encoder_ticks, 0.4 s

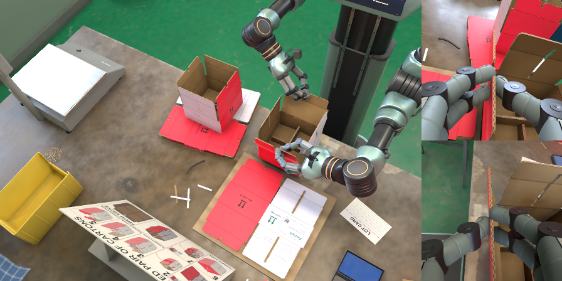R joints -38 -3 136 50 -88 -7, 248 -47 194, 15 79 -60, 97 0 25, 0, tips 0 -7 144, 12 6 146, -12 5 145. L joints 11 -6 85 59 -98 19, 457 -11 193, -10 -90 -43, -97 -1 24, 0, tips 0 7 144, 12 -5 146, -12 -7 145. Torso joints 893. Base. Camera 943 203 1151, -37 -36 -85, -55 83 -12
1613,2010,3593,2615,1049,1969,0,0,-7,144,12,6,146,-12,5,145,2177,1981,3020,2725,931,2265,0,0,7,144,12,-5,146,-12,-7,145,893,0,0,2048

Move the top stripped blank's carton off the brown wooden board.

1567,2012,3611,2615,1025,2003,0,0,22,125,12,-19,131,-12,-16,132,2022,1960,3197,2697,923,2212,0,0,-21,124,12,19,132,-12,16,132,893,0,0,2048
